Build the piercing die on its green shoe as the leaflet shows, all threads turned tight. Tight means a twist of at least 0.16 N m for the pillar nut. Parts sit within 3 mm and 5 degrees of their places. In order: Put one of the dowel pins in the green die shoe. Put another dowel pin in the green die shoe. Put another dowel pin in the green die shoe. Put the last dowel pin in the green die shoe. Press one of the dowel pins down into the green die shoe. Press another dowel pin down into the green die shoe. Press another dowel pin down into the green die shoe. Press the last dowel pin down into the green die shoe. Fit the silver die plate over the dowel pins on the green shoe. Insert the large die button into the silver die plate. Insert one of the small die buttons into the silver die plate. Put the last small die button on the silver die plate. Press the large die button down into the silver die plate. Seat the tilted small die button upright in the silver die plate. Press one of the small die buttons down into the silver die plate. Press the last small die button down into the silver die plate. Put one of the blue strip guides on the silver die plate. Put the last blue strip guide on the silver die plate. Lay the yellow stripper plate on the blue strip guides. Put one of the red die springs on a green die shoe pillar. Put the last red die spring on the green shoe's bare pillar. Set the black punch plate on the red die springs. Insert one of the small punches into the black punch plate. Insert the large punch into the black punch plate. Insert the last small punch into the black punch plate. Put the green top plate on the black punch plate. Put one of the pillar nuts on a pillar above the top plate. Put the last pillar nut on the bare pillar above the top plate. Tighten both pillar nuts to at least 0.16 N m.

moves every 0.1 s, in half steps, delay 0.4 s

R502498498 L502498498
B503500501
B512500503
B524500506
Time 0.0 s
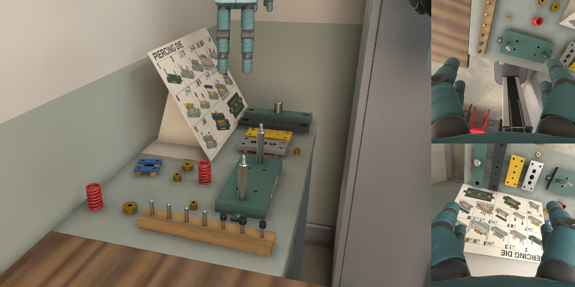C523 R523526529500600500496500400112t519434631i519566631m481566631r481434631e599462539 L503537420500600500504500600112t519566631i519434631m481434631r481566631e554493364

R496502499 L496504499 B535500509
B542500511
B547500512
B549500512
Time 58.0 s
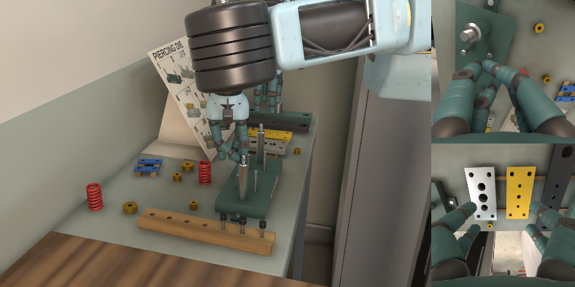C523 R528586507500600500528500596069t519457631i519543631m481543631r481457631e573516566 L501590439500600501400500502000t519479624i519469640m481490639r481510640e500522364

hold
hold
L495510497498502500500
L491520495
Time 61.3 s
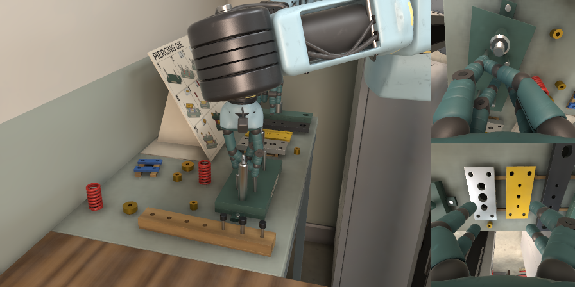C523 R528586507500600500528500596069t519457631i519543631m481543631r481457631e573516566 L507595438501600499400501503000t519481625i519473640m481490639r481510640e501525363

hold
Li500520496
L506512497t500488490i500519496
L508510497t500488491i500520495
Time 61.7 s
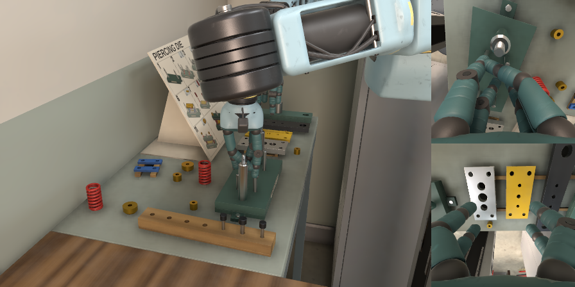C523 R528586507500600500528500596069t519457631i519543631m481543631r481457631e573516566 L507595438501600499400501503000t519483625i519474641m481490639r481510640e501525363

L508506497i500522495
L506504497
L504498497t500489491i500522496
L504490497i500515499
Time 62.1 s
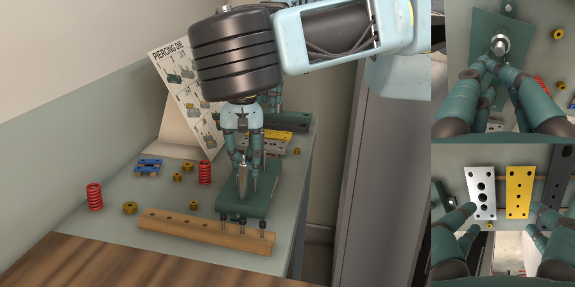C523 R528586507500600500528500596069t519457631i519543631m481543631r481457631e573516566 L507595438501600499400501503000t519483625i519474641m481490639r481510640e501525363

L504484497i500507501
L504478499502504502500t500490491i500505501
L511466506500534500500i500506500
L521456519500572500500i500506500e489474518
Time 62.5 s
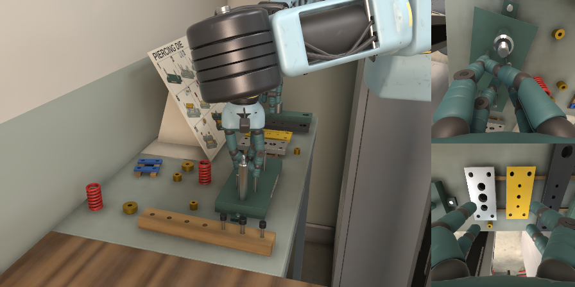C523 R528586507500600500528500596069t519457631i519543631m481543631r481457631e573516566 L508595437501600499400501503000t519482625i519474640m481490639r481510640e501525363

L533454531500608500500i500506500e483472535
L542462538500626500500t500491493i500507500e481474547
L549474543500634500500e481480558
L552482545500638500500
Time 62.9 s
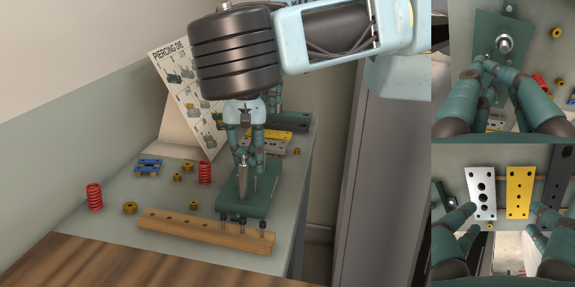C523 R528586507500600500528500596069t519457631i519543631m481543631r481457631e573516566 L508592437500600500400500507000t519481624i519468641m481490639r481510640e501524363

L554488546500638500500
L552492547500638500500i500508499
L552498547502638500500t500492494
L552504545502636498500i500509499
